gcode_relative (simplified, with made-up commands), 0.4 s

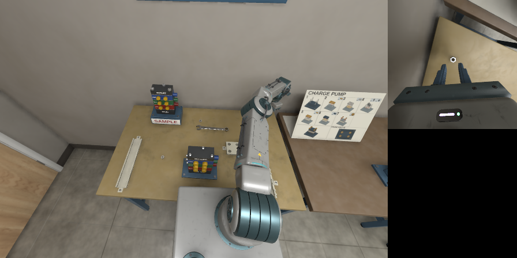R 700 -306 65, 0 0 -100, -91 -41 0, 29. Base. Camera -3 152 809, 59 2 -80, 3 -100 0

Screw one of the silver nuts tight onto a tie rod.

G91 G1 X-0.9 Y-1.0 Z-14.1
